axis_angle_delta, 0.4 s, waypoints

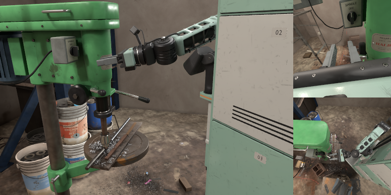R 359 515 494, 56 81 -16, 83 -56 3, 29. Camera -432 758 627, 84 -44 -31, -47 -88 -2

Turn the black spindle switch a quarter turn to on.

position: 1.8 0.5 3.4; rotation: 0.39 -0.26 -0.88 19.6
